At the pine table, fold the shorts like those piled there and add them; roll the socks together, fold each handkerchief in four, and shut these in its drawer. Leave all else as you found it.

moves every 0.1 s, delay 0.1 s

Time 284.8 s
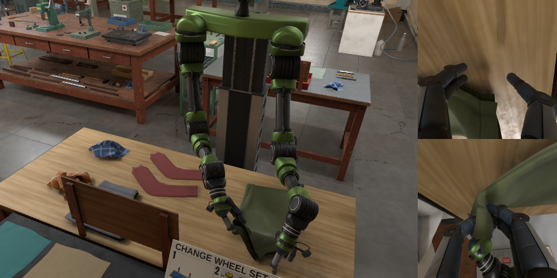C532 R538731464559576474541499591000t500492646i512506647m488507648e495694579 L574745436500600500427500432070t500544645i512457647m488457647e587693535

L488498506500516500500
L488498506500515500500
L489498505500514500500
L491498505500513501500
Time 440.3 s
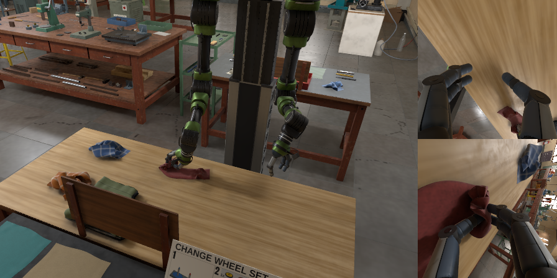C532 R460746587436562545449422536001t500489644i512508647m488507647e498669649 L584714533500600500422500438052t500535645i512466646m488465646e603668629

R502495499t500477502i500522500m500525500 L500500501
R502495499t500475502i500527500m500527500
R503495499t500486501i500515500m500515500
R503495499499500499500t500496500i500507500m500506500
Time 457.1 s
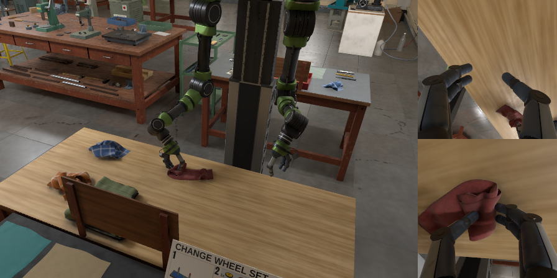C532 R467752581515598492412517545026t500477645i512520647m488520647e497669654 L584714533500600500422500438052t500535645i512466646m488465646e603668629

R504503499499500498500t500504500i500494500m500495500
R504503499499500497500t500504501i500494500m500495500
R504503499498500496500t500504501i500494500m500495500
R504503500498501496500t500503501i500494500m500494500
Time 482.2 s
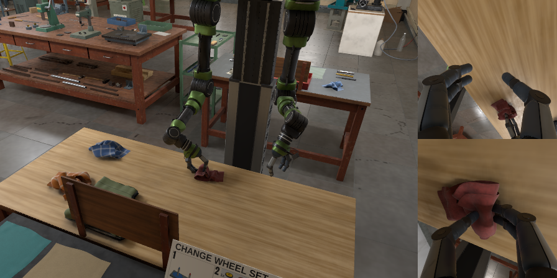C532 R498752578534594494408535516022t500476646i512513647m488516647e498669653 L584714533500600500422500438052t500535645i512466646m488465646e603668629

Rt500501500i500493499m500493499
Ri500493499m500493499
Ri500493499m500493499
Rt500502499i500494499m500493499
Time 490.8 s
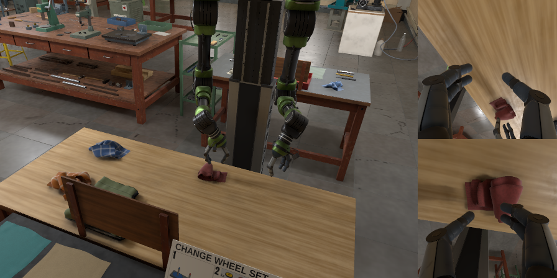C532 R518734575500600500400500509045t500468645i512531647m488531647e500669663 L584715533500600500422500438052t500535645i512466646m488465646e603668629

hold
hold
hold
hold
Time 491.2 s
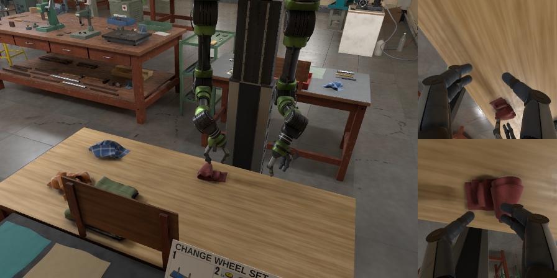C532 R518734575500600500400500509045t500468645i512531647m488531647e500669663 L584715533500600500422500438052t500535645i512466646m488465646e603668629

hold
hold
hold
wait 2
R497500501500500499500t500495500i500506500m500505500
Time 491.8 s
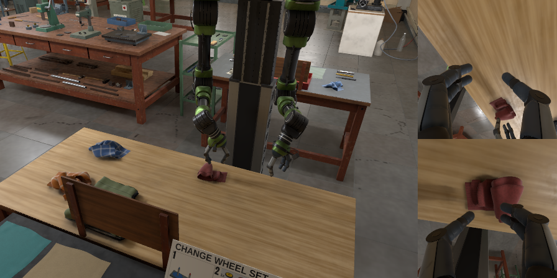C532 R518734575500600500400500509045t500468645i512531647m488531647e500669663 L584715533500600500422500438052t500535645i512466646m488465646e603668629

R494500502500501497500
R490500502499501496500
R486500503499501494500
R481500504499502492500t500499500
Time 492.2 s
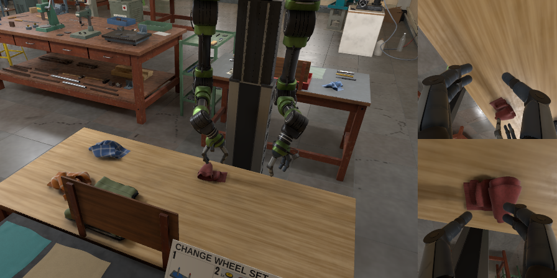C532 R515734576504600499401504510055t500464645i512536647m488535647e500669664 L584715533500600500422500438052t500535645i512466646m488465646e603668629

R478501505499502491500
R476501505498503490500
R476502505498503489500
R476504505498503487500
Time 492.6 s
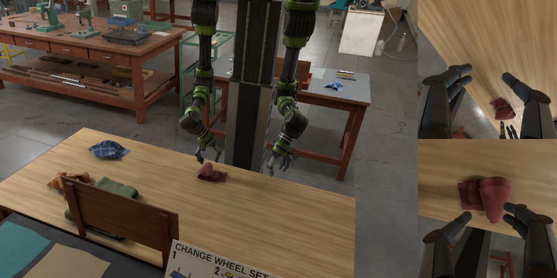C532 R507735577516599497402517513055t500463645i512536647m488535647e501669664 L584714533500600500422500438052t500535645i512466646m488465646e603668629

R477506504498503486500
R480507504498503485500
R483509503498503485500
R489512503498503487500
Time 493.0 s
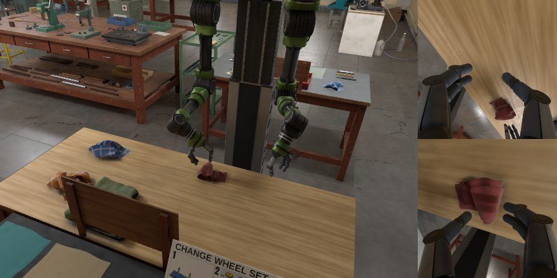C532 R501737578534594494408534516055t500463645i512536647m488535647e501669660 L584714533500600500422500438052t500535645i512466646m488465646e603668629

R493515502499503489500
R498518502
R499520501
R500520501
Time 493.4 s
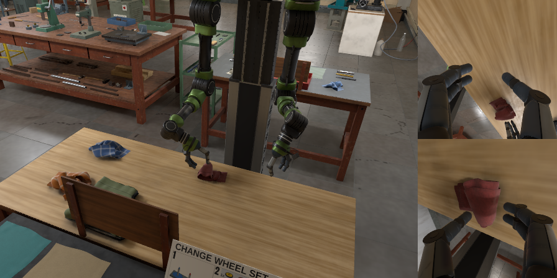C532 R499743579543590492412544518055t500463645i512536647m488535647e499669656 L584714533500600500422500438052t500535645i512466646m488465646e603668629

R500518501
R500514501
R500510501
hold
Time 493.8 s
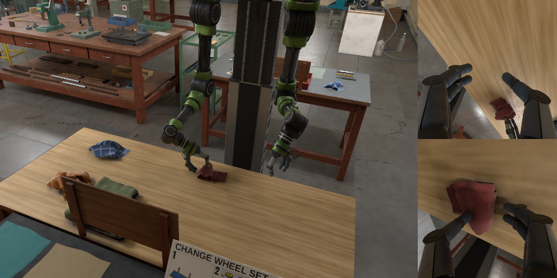C532 R499749579543590492412543518055t500463645i512536647m488535647e498669654 L584714533500600500422500438052t500535645i512466646m488465646e603668629

hold
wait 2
R502500500t500505500i500495500m500495500
R503501500
R503501500t500505500i500495500m500494500
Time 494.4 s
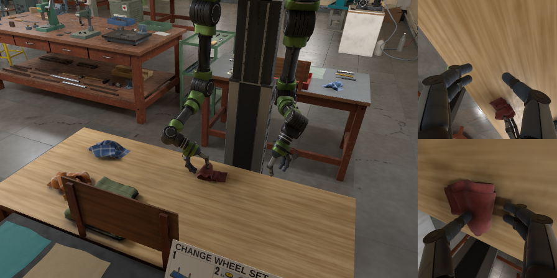C532 R499749579543590492412543518052t500465645i512534647m488534647e498669654 L584714533500600500422500438052t500535645i512466646m488465646e603668629

R503501500t500505500i500494500m500494500
R504501500t500505500i500494500m500494500
R504502500t500505500i500494500m500494500
R504502500t500505500i500494500m500494500
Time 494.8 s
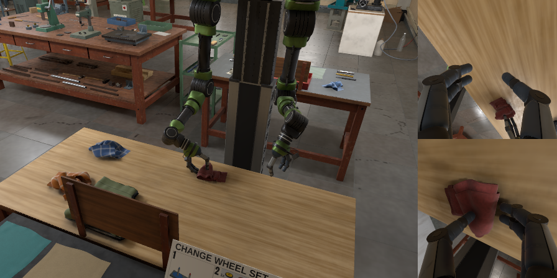C532 R500750578542590492412543518039t500471645i512528647m488527647e498669654 L584714533500600500422500438052t500535645i512466646m488465646e603668629

R503501500t500505500i500494500m500494500
R503501500t500505500i500494500m500494500
R503501501t500505500i500494500m500494500
R504501501t500505500i500494500m500494500
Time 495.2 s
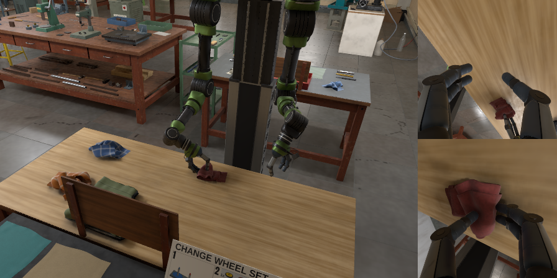C532 R501750578543590492412543518027t500476646i512521647m488520647e498669654 L584714533500600500422500438052t500535645i512466646m488465646e603668629

R504501500t500505500i500494500m500494500
R504502500t500505500i500494500m500493500
R504502500t500506500i500494500m500493500
R504502500t500506499i500494499m500493499
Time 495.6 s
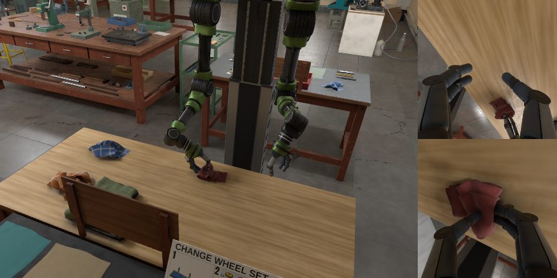C532 R503751578543590492412543518018t500480646i512515647m488514648e498669654 L584714533500600500422500438052t500535645i512466646m488465646e603668629

Rt500502499i500493499m500492499
R503502501t500501499i500493499m500492499
Rm500492498
Rt500502499i500493499m500491498
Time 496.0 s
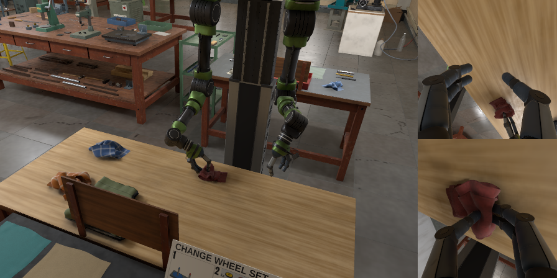C532 R503751578543590492412543518014t500479646i512511647m488510648e498669654 L584714533500600500422500438052t500535645i512466646m488465646e603668629

Ri500493499
Rt500503499i500493499m500492499
Rt500503499i500493499
Rt500503499i500493499
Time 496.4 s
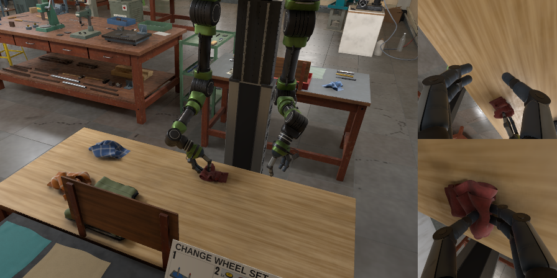C532 R504751578543590492412543518013t500476646i512507648m488506648e498669654 L584714533500600500422500438052t500535645i512466646m488465646e603668629

Rt500509497i500494497m500492496
Rt500521492i500486492m500484491
Rt500531486i500479488m500477487
Rt500532484i500479487m500477486
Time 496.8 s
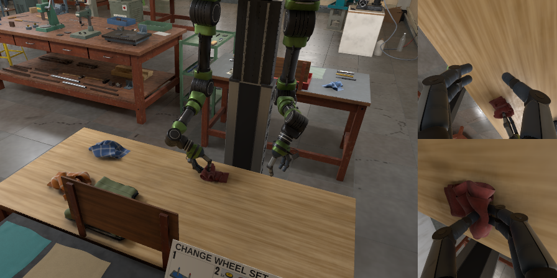C532 R504751578543590492412544518006t500479645i512502646m488502647e498669654 L584714533500600500422500438052t500535645i512466646m488465646e603668629

Rt500530485
Rt500529486i500480488
hold
R500500501
R500499501500500502500
R501498501500500504500
R501496501501500507500
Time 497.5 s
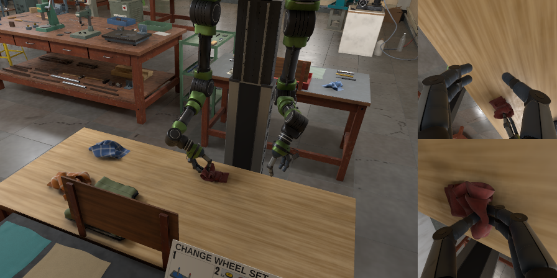C532 R504751578541591492411542518005t500480644i512502645m488503647e499669655 L584715533500600500422500438052t500535645i512466646m488465646e603668629

R502494501501500509500
R503492501502500511500
R503491501502500513500
R504491500503500515500
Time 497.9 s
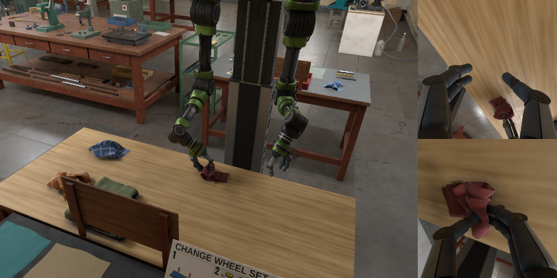C532 R504749578530595494407530519004t500481644i512502645m488502647e501669659 L584714533500600500422500438052t500535645i512466646m488465646e603668629

R504492500503500516500
R505492500503500518500
R505493500503500518500
R506494500503500519500
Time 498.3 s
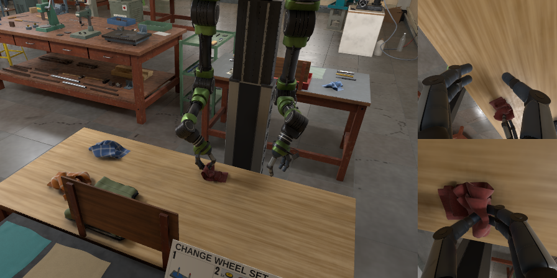C532 R505746577509600498402509519004t500481644i512502645m488503647e501669663 L584714533500600500422500438052t500535645i512466646m488465646e603668629

R506495499503500519500
R506495499503500519500
R506496500503500518500
R506496500503501518500
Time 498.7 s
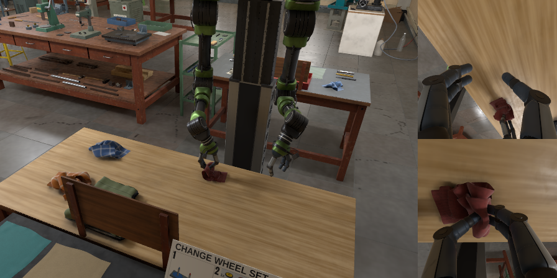C532 R507745577486599503403486519004t500482644i512502646m488503647e500669663 L584714533500600500422500438052t500535645i512466646m488465646e603668629

R506497500503500519500
R506498499503500519500
R506499500504500519500
R506499500504500519500
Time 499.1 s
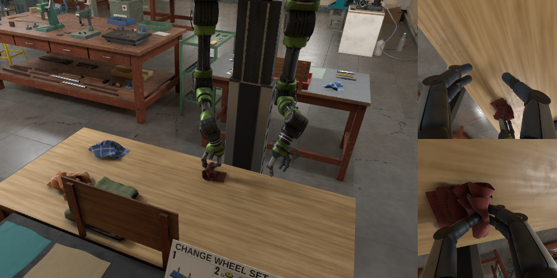C532 R508744577464593507409464518003t500482643i512503646m488503647e499669660 L584714533500600500422500438052t500535645i512466646m488465646e603668629

R506499500503500519500
R506499500503500518500
R506499500503500518500
R507500500503500519500
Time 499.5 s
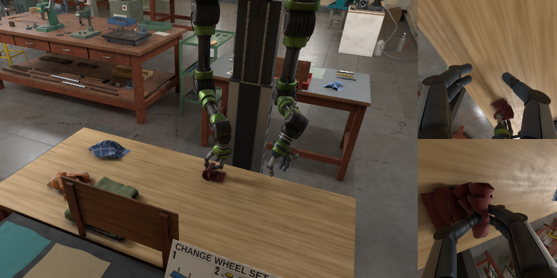C532 R510744576444582511419443516003t500483643i512503646m488503647e501669653 L584715533500600500422500438052t500535645i512466646m488465646e603668629

R507500499503500519500
R507500499504500519500
R506500500504500518500
R507500500503500518500t500525488
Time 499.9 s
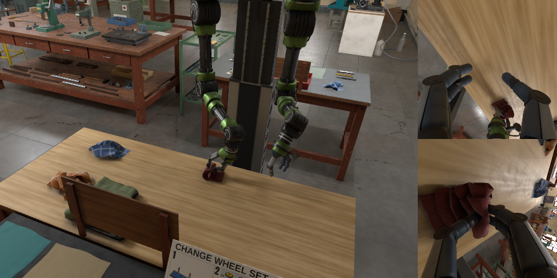C532 R512744576427567515434426513003t500483643i512503646m488503647e505668645 L584715533500600500422500438052t500535645i512466646m488465646e603668629

R506500500503500517500
R506500500502500516500
R505500500502500514500
R504500500502500512500
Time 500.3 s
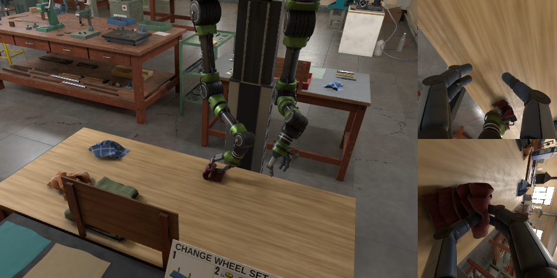C532 R513744576415551517450414510003t500483643i512503646m488503647e511667637 L584715533500600500422500438052t500535645i512466646m488465646e603668629

R503500500502500509500
R502500501501500507500
R501500501501500505500
hold
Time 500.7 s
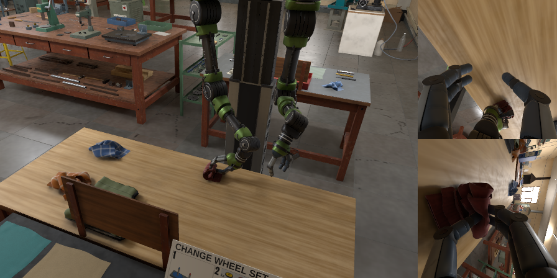C532 R514744575411542518459409508003t500483643i512503646m488503647e515665632 L584715533500600500422500438052t500535645i512466646m488465646e603668629

hold
hold
R499498501
R499497502t500518492i500488492m500486491
R498496502t500501499i500509499m500507498
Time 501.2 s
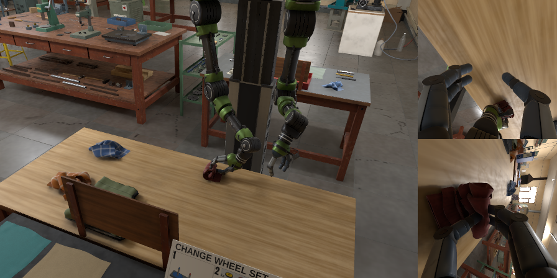C532 R514743575411541518460409508003t500483643i512503646m488503647e516665632 L584715533500600500422500438052t500535645i512466646m488465646e603668629

R498496502t500486502i500521500m500524499
R498496501t500482503i500528501m500528500
R498496501t500481502i500526500m500527499
R498496501t500491501i500514500m500513500
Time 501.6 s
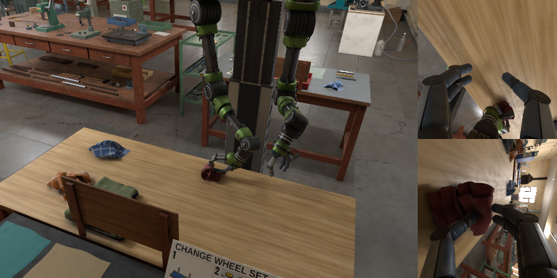C532 R514742576411541518460409508038t500470645i512525647m488526647e515665633 L584715533500600500422500438052t500535645i512466646m488465646e603668629

R498495501t500498500i500505500m500504500
R498495501
R498495501i500499500
R498496502m500499500
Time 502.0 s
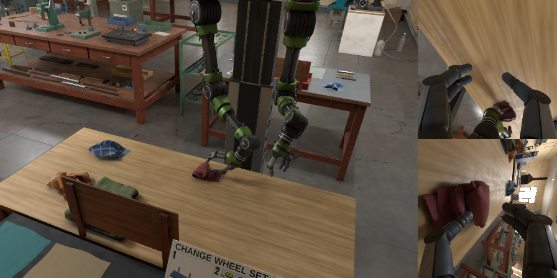C532 R513741576411541518460409508052t500465645i512534647m488534647e514665634 L584715533500600500422500438052t500535645i512466646m488465646e603668629

R498496502
hold
hold
R501499501
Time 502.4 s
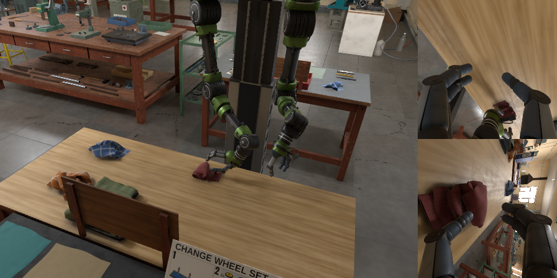C532 R513740576411541518460409508051t500465645i512533646m488533647e514666634 L584715533500600500422500438052t500535645i512466646m488465646e603668629

R504499500
R507499500
R510499499
R513498499
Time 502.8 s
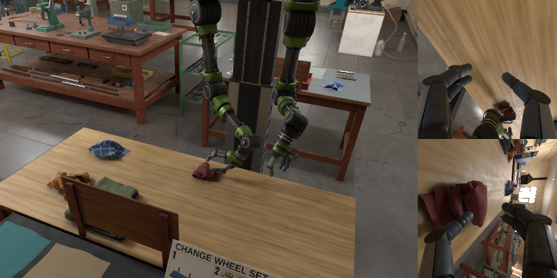C532 R514739576410541518460409508051t500465645i512533646m488533647e515665633 L584715533500600500422500438052t500535645i512466646m488465646e603668629

R516497498
R518493498
R517489498
R511483499
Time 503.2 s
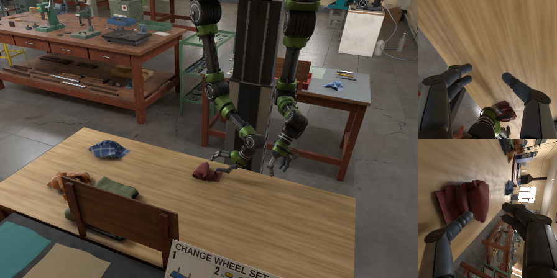C532 R520738574410541518460409508051t500465645i512533646m488533647e518664631 L584715533500600500422500438052t500535645i512466646m488465646e603668629

R504480500
R498481501499500496500
R495485502498501491500
R493490502497501486500
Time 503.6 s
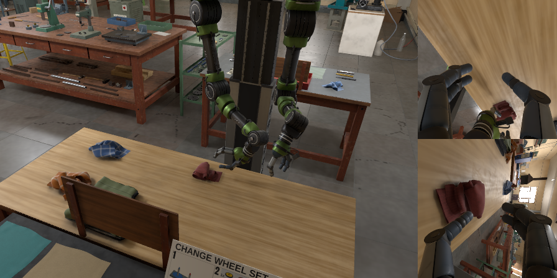C532 R522732574412543517457410508051t500465645i512533646m488533647e515665634 L584715533500600500422500438052t500535645i512466646m488465646e603668629

R492494503497500483500
R492497503496500481500
R492498503496500480500
R492498502496500480500
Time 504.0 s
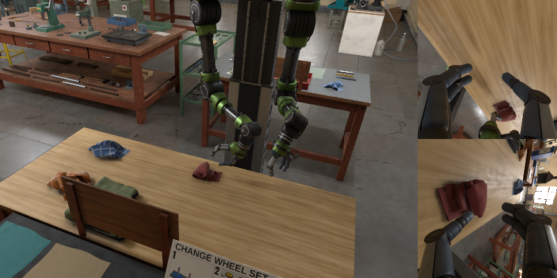C532 R519730574423562516440421512051t500466645i512533646m488533647e508668642 L584715533500600500422500438052t500535645i512466646m488465646e603668629

R492498502496500480500
R492499502496500480500
R492499503496500480500
R492499503496500480500
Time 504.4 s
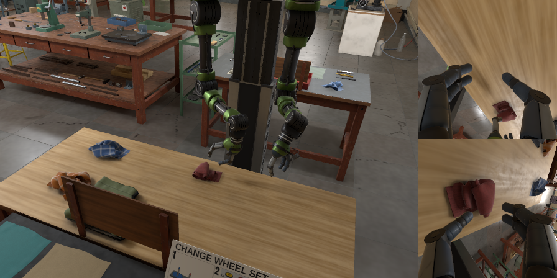C532 R517730575440579512422439516051t500466645i512533646m488533647e502669651 L584715533500600500422500438052t500535645i512466646m488465646e603668629

R492499502496500479500
R493500502496500479500
R493501502496500480500
R493501503496500480500
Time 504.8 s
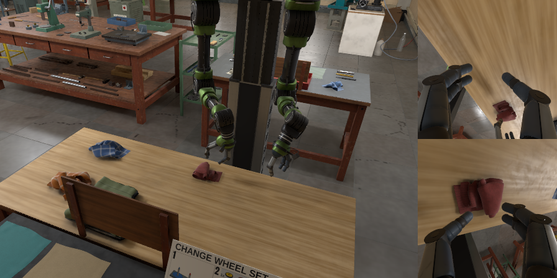C532 R515731575462592508410461518051t500466645i512533646m488533647e499669659 L584714533500600500422500438052t500535645i512466646m488465646e603668629

R493501502496500481500
R494501502496500482500
R495501502497500484500
R496501502497500486500
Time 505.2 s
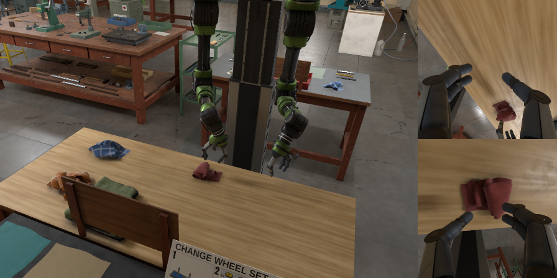C532 R513731576484599503403484520051t500466645i512533646m488533647e499669664 L584715533500600500422500438052t500535645i512466646m488465646e603668629

R497501502498500488500
R497501502498500491500
R498501502499500494500
R499500501499500496500
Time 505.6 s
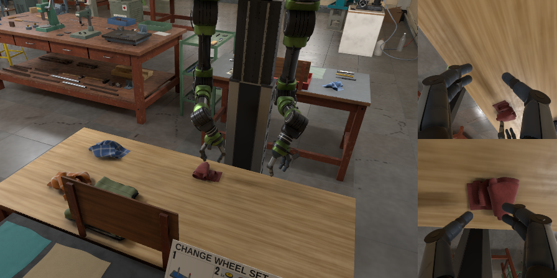C532 R513732576498600500402498520051t500466645i512533646m488533647e500669665 L584714533500600500422500438052t500535645i512466646m488465646e603668629

hold
hold
hold
R497500502t500503500i500497500m500497500
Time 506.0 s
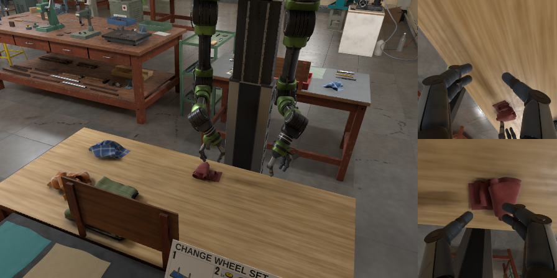C532 R513732576500600500402500520051t500466645i512533646m488533647e500669665 L584714533500600500422500438052t500535645i512466646m488465646e603668629

R494500502500500499500t500506499i500496499m500496499
R490500503499500497500t500503500i500497500m500497500
R486500504499500495500t500507499i500495500m500495500
R482501505498501493500t500513497i500490498m500489498
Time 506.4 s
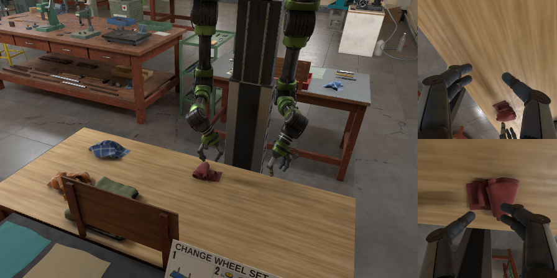C532 R510732576504600499402504520042t500470645i512530646m488530646e501669666 L584715533500600500422500438052t500535645i512466646m488465646e603668629

R479502505498501492500t500499500i500500501m500501500
R477503505498501491500i500503501m500503501
R477505505498501491500t500492502
R477506505498501490500
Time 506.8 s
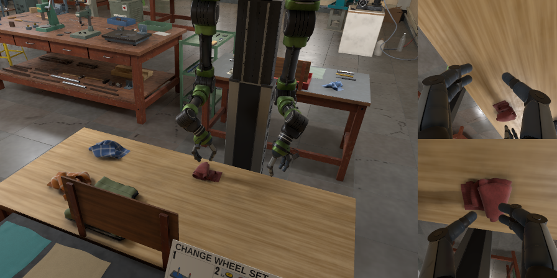C532 R502733578514599497403515521041t500471645i512529647m488529647e502669665 L584714533500600500422500438052t500535645i512466646m488465646e603668629

R478509505498501489500m500501500
R479511505497501487500
R482514505497501486500
R487517504497501488500
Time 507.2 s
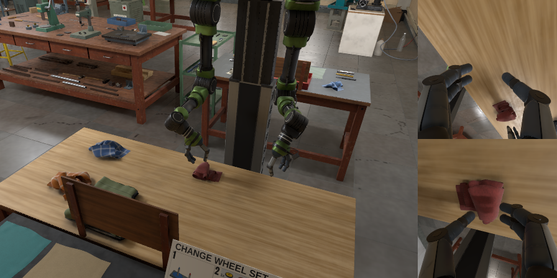C532 R495737579529595493407530521043t500469645i512529647m488530647e502669661 L584714533500600500422500438052t500535645i512466646m488465646e603668629

R492519503498501490500
R496521501499501494500
R499521501
R500520501
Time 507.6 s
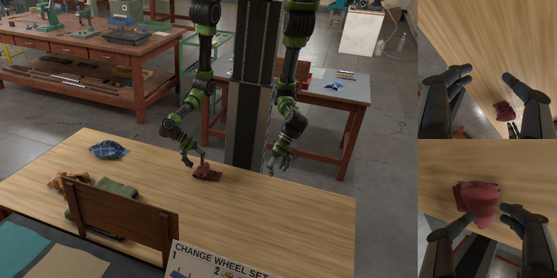C532 R493744580538592491411539522043t500469645i512530647m488530647e500669657 L584714533500600500422500438052t500535645i512466646m488465646e603668629

R500518501
R500514501
R500510501
hold
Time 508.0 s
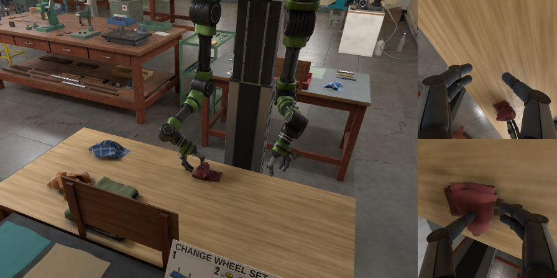C532 R493750580538592491411539522043t500469645i512530647m488530647e499669655 L584714533500600500422500438052t500535645i512466646m488465646e603668629

hold
hold
R501500501t500499500
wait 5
R501500500t500505500i500495500m500495500
R503501500
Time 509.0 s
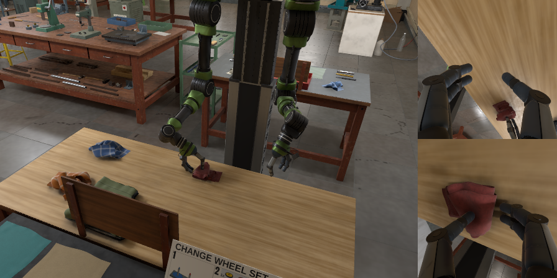C532 R493750580538592491410539522042t500469645i512529647m488529647e499669655 L584714533500600500422500438052t500535645i512466646m488465646e603668629

R504501500t500505500i500495500m500495500
R504501500t500505500i500495500m500495500
R504502500t500505500i500495500m500495500
R504502500t500505500i500495500m500495500
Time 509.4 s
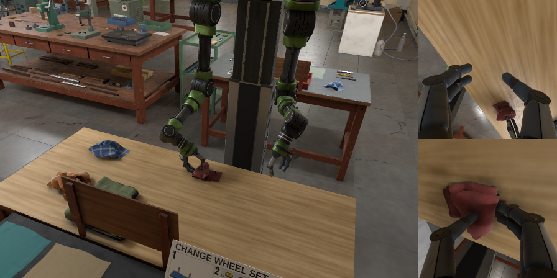C532 R495751579538592491410539522030t500476645i512523647m488523647e499669655 L584714533500600500422500438052t500535645i512466646m488465646e603668629

R504502500t500505500i500495500m500495500
R504501500t500505500i500495500m500495500
R504502500t500505500i500494500m500495500
R504502500t500505500i500494500m500495500
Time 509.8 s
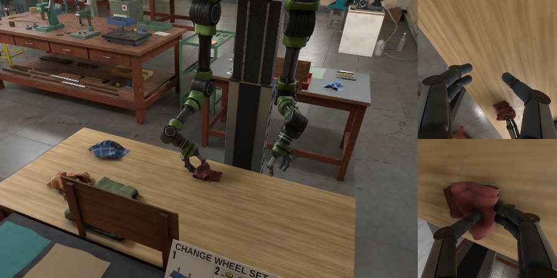C532 R496751579538592491411539522020t500480645i512517647m488517647e499669655 L584714533500600500422500438052t500535645i512466646m488465646e603668629

R504503500t500505500i500494500m500494500
R505503500t500501500i500494500m500494500
Ri500493499m500494499
Rt500499500i500492499m500493499
